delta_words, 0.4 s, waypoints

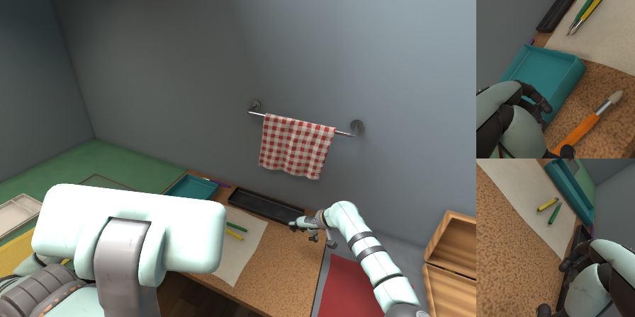R 246 680 561, 7 99 12, -83 -1 56, 30, tips 13 10 91, 13 69 91, 5 36 62. L -307 714 599, 0 100 0, -63 0 -77, 30, tips 13 -10 91, 13 -69 91, 5 -37 62. Base. Camera 1559, 2 55 84, 100 -4 0

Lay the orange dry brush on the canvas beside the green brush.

R close 1t500500500i500500500m500500500 L right 6 down 41 away 4 tipaway 0 close 10t501494499i501510500m500500500
